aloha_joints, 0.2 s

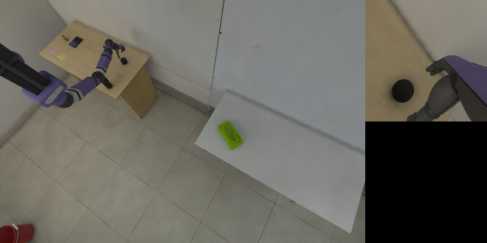R joints 73 53 51 -7 -75 4, 246 -689 134, -5 13 -99, 36 -92 -14, 93, tips 15 -10 122, 24 103 119, 6 105 123, -9 32 79, -18 32 71. Torso joints 198. Base. Camera -1037 -20 1440, 25 -25 -94, -85 -52 -8
[1.269, 0.932, 0.883, -0.125, -1.307, 0.063, 1.00, 0.015, -0.010, 0.122, 0.024, 0.103, 0.119, 0.006, 0.105, 0.123, -0.009, 0.032, 0.079, -0.018, 0.032, 0.071, 0.198, 0.000, 0.000, 0.000]

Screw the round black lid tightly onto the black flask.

[1.271, 0.938, 0.898, -0.138, -1.328, 0.075, 1.00, 0.015, -0.010, 0.122, 0.024, 0.103, 0.119, 0.005, 0.105, 0.123, -0.009, 0.031, 0.079, -0.018, 0.032, 0.071, 0.177, 0.000, 0.000, 0.000]
